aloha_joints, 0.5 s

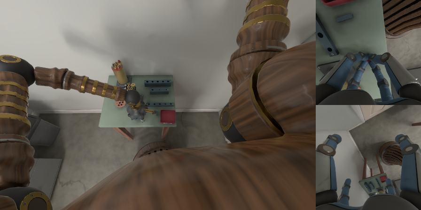R joints 30 107 84 117 72 87 -57, 108 -751 427, 0 0 -100, 0 100 0, 195, tips 0 -110 179, 109 0 179, 0 109 179, -109 0 179. L joints 15 85 -128 121 -117 61 -56, 408 -15 21, 0 0 -100, -99 -16 0, 6, tips 0 12 179, 12 0 178, 0 -14 179, -14 0 179. Torso joints 466. Base. Camera 93 -26 828, 40 -16 -90, -37 -93 0
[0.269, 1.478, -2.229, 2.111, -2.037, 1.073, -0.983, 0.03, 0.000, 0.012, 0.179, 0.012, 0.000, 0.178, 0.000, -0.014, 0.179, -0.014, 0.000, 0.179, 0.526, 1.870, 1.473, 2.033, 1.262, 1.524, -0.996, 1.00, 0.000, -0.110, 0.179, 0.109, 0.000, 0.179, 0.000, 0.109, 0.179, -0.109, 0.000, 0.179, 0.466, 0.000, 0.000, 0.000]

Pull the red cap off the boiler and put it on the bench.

[0.269, 1.474, -2.233, 2.108, -2.042, 1.070, -0.981, 0.00, 0.000, 0.010, 0.177, 0.009, 0.000, 0.176, -0.001, -0.009, 0.176, -0.010, 0.001, 0.176, 0.526, 1.870, 1.473, 2.033, 1.261, 1.524, -0.995, 1.00, 0.000, -0.110, 0.179, 0.109, 0.000, 0.179, 0.000, 0.109, 0.179, -0.109, 0.000, 0.179, 0.465, 0.000, 0.000, 0.000]
